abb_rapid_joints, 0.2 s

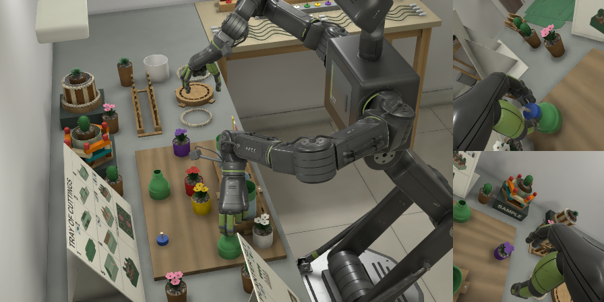R joints 111 55 -92 121 -108 91 -101, 459 -222 258, -1 0 -100, 97 -25 -1, 76, tips 15 1 125, 24 92 126, 6 93 125, -10 40 66, -21 39 60. L joints 103 36 -115 104 73 -100 142, 484 243 107, 1 0 -100, -26 -97 0, 23, tips 14 -27 124, 24 -64 124, 6 -66 125, -10 -43 56, -22 -42 51. Torso joints 385. Base. Camera 707 1524 1301, -14 -80 -59, -98 20 -4
T_ROB_R: MoveAbsJ [111.3,55.4,-91.9,121.4,-107.6,90.5,-100.9], vmax, fine, tool0;
T_ROB_R: g_MoveTo 76.5;
T_ROB_R: Set_thumb [14.7,1.1,124.6];
T_ROB_R: Set_index [23.5,92.5,125.6];
T_ROB_R: Set_middle [6.4,92.6,125.4];
T_ROB_R: Set_ring [-9.7,40.1,65.9];
T_ROB_R: Set_little [-21.1,39.2,59.7];
T_ROB_L: MoveAbsJ [103.1,35.8,-114.9,104.2,72.8,-99.8,142.3], vmax, fine, tool0;
T_ROB_L: g_MoveTo 23.2;
T_ROB_L: Set_thumb [14.1,-26.6,123.9];
T_ROB_L: Set_index [23.8,-63.9,124.5];
T_ROB_L: Set_middle [5.6,-65.7,124.9];
T_ROB_L: Set_ring [-10.0,-42.9,55.9];
T_ROB_L: Set_little [-21.8,-41.9,50.8];
Set_torso [384.6];
Set_base [0.0,0.0,0.0];

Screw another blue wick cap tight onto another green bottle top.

T_ROB_R: MoveAbsJ [111.3,55.2,-91.9,121.3,-107.6,90.5,-100.9], vmax, fine, tool0;
T_ROB_R: g_MoveTo 76.1;
T_ROB_R: Set_thumb [15.0,0.8,124.6];
T_ROB_R: Set_index [23.5,92.7,125.5];
T_ROB_R: Set_middle [6.4,92.5,125.4];
T_ROB_R: Set_ring [-9.8,40.3,65.2];
T_ROB_R: Set_little [-20.7,38.7,59.2];
T_ROB_L: MoveAbsJ [103.7,39.0,-116.2,109.0,66.6,-94.6,133.0], vmax, fine, tool0;
T_ROB_L: g_MoveTo 8.1;
T_ROB_L: Set_thumb [15.3,-48.6,116.9];
T_ROB_L: Set_index [22.3,-54.6,121.5];
T_ROB_L: Set_middle [5.5,-54.0,120.3];
T_ROB_L: Set_ring [-10.2,-43.1,55.8];
T_ROB_L: Set_little [-21.1,-41.1,51.4];
